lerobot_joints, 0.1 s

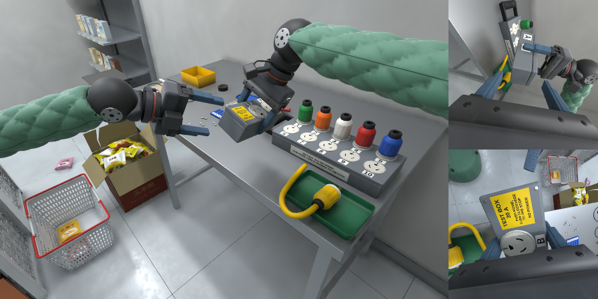R joints -48 115 54 97 127 -73 -108, 773 -439 1059, 11 44 -89, 72 58 37, 75. L joints 90 14 -78 101 74 -37 97, 725 -339 1102, 23 -89 -40, -11 -43 89, 82. Torso joints 530. Camera 225 -347 1382, 80 -3 -60, -8 -99 -6
{"right_j1.pos": -47.8, "right_j2.pos": 115.3, "right_j3.pos": 53.6, "right_j4.pos": 97.1, "right_j5.pos": 127.2, "right_j6.pos": -73.1, "right_j7.pos": -108.1, "right_grip.pos": 68, "left_j1.pos": 90.4, "left_j2.pos": 13.8, "left_j3.pos": -78.3, "left_j4.pos": 100.6, "left_j5.pos": 74.0, "left_j6.pos": -36.8, "left_j7.pos": 96.7, "left_grip.pos": 75, "t1.pos": 530.4}

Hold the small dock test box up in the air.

{"right_j1.pos": -47.7, "right_j2.pos": 115.3, "right_j3.pos": 53.7, "right_j4.pos": 97.1, "right_j5.pos": 127.2, "right_j6.pos": -73.2, "right_j7.pos": -108.1, "right_grip.pos": 59, "left_j1.pos": 90.3, "left_j2.pos": 13.5, "left_j3.pos": -78.4, "left_j4.pos": 100.3, "left_j5.pos": 74.0, "left_j6.pos": -36.7, "left_j7.pos": 96.6, "left_grip.pos": 75, "t1.pos": 530.5}
